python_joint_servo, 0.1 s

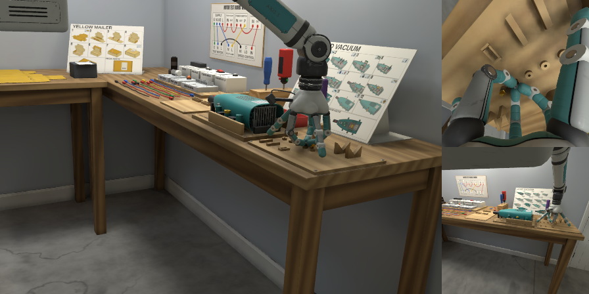R joints 19 84 42 0 54 -19, 730 -234 866, 0 0 -100, 100 0 0, 6, tips 0 -10 133, 111 -36 131, 7 9 133, -7 9 133, -111 -36 131. Torso joints 856. Base. Camera -25 -1149 1179, 46 84 -27, 88 -47 4
arm.servo_j([0.337, 1.462, 0.730, 0.002, 0.946, -0.335])
arm.gripper.move(0.006)
arm.move_thumb(0.000, -0.010, 0.133)
arm.move_index(0.111, -0.036, 0.131)
arm.move_middle(0.007, 0.009, 0.133)
arm.move_ring(-0.007, 0.009, 0.133)
arm.move_little(-0.111, -0.036, 0.131)
torso.move(0.856)
base.move(0.000, 0.000, 0.000)

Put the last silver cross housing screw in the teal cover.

arm.servo_j([0.337, 1.423, 0.766, 0.002, 0.950, -0.352])
arm.gripper.move(0.002)
arm.move_thumb(0.000, -0.009, 0.132)
arm.move_index(0.108, -0.035, 0.134)
arm.move_middle(0.006, 0.008, 0.131)
arm.move_ring(-0.005, 0.008, 0.131)
arm.move_little(-0.105, -0.034, 0.136)
